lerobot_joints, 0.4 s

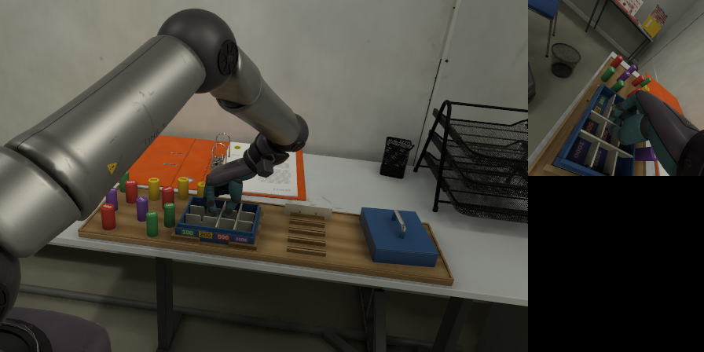R joints 31 67 -1 55 -141 -78 53, 598 -200 47, 2 6 -100, 18 98 6, 0, tips 15 39 124, 24 52 125, 6 53 125, -11 43 56, -22 42 51. Torso joints 626. Base. Camera -205 -222 538, 90 -7 -44, -4 -100 8
{"j1.pos": 31.4, "j2.pos": 67.5, "j3.pos": -0.7, "j4.pos": 54.9, "j5.pos": -141.0, "j6.pos": -77.9, "j7.pos": 52.8, "grip.pos": 0, "thumb_x.pos": 15.2, "thumb_y.pos": 38.8, "thumb_z.pos": 124.1, "index_x.pos": 24.2, "index_y.pos": 52.2, "index_z.pos": 125.4, "middle_x.pos": 6.4, "middle_y.pos": 53.1, "middle_z.pos": 125.2, "ring_x.pos": -10.5, "ring_y.pos": 43.4, "ring_z.pos": 55.6, "little_x.pos": -22.1, "little_y.pos": 42.0, "little_z.pos": 51.0, "t1.pos": 626.1, "forward.pos": 0.0, "left.pos": 0.0, "turn_left.pos": 0.0}

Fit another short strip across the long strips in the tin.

{"j1.pos": 31.4, "j2.pos": 67.5, "j3.pos": -0.7, "j4.pos": 54.9, "j5.pos": -141.0, "j6.pos": -77.8, "j7.pos": 52.8, "grip.pos": 13, "thumb_x.pos": 15.1, "thumb_y.pos": 31.4, "thumb_z.pos": 124.4, "index_x.pos": 24.3, "index_y.pos": 62.9, "index_z.pos": 126.7, "middle_x.pos": 6.5, "middle_y.pos": 61.7, "middle_z.pos": 125.6, "ring_x.pos": -10.5, "ring_y.pos": 42.4, "ring_z.pos": 57.6, "little_x.pos": -21.5, "little_y.pos": 41.5, "little_z.pos": 51.4, "t1.pos": 626.1, "forward.pos": 0.0, "left.pos": 0.0, "turn_left.pos": 0.0}
